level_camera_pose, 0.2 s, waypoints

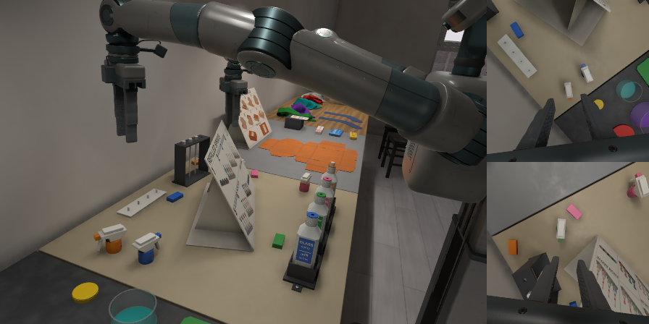R -15 319 1253, 5 100 2, 55 -1 -83, 34. L -259 244 761, 0 100 0, 63 0 -78, 49. Base. Camera 563, 3 36 93, 100 -9 0
R496580563505600502555499417034 L435561440500600500563500422049 B500500500

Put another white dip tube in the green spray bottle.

R483587567501600500555500416034
